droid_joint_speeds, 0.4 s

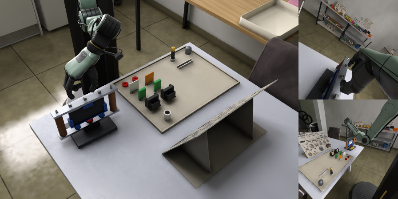R joints -20 19 103 -43 -106 62, 620 51 978, 5 -7 -100, 50 -86 8, 39, tips 23 20 145, 22 99 149, 6 59 120, -13 49 79. Torso joints 710. Base. Camera 1455 265 1778, -70 3 -71, 4 100 1

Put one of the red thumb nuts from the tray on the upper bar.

[0.00, 0.00, 0.00, 0.00, 0.00, 0.00, 0.00, -0.007, -0.045, -0.002, 0.017, 0.034, -0.002, 0.005, 0.106, 0.031, 0.000, 0.000, 0.000, 0.000, 0.000, 0.000, 0.000]
